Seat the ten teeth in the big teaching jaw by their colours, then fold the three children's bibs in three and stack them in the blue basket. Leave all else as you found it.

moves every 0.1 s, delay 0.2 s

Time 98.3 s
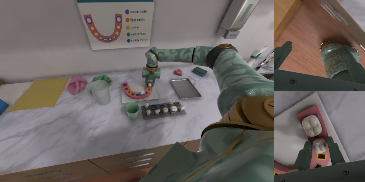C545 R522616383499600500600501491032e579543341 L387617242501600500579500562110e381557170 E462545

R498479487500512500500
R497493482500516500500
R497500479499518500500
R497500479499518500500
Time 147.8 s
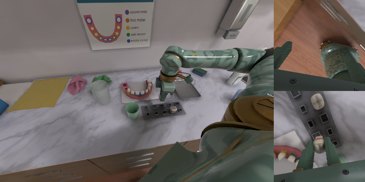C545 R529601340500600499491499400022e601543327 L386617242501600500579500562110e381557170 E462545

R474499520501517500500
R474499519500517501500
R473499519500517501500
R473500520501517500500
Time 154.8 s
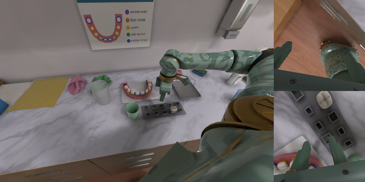C545 R538606343500600500488500401041e607541321 L387617242501600500579500562110e381557170 E462545

R532503480500483499500
R524517486499487500500
R514531492499492500500
R506533497
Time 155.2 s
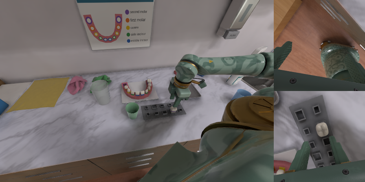C545 R550608336500600501510501401041e615537311 L387617242501600500579499562110e381557170 E462545

R502525499
R500513500
R500504500
hold
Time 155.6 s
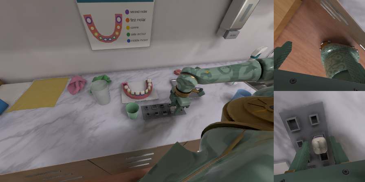C545 R552620334500600500515500401041e615538311 L387617242501600500579500562110e381557170 E462545

hold
R500499499500500500492
hold
R500499500500500500492
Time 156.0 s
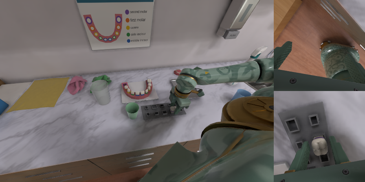C545 R552620334500600500515500401039e615538311 L387617242501600500579500562110e381557170 E462545

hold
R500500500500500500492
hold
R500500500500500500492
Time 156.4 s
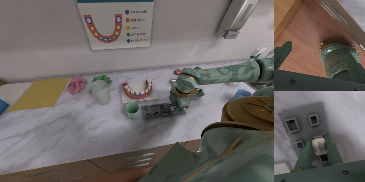C545 R552620334500600500515500401027e615538311 L387617242501600500579500562110e381557170 E462545

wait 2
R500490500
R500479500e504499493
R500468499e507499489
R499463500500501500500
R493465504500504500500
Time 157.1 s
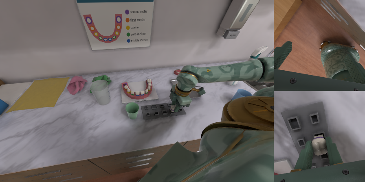C545 R552614334500600500515500401028e617537308 L386617242501600500579500562110e381557170 E462545

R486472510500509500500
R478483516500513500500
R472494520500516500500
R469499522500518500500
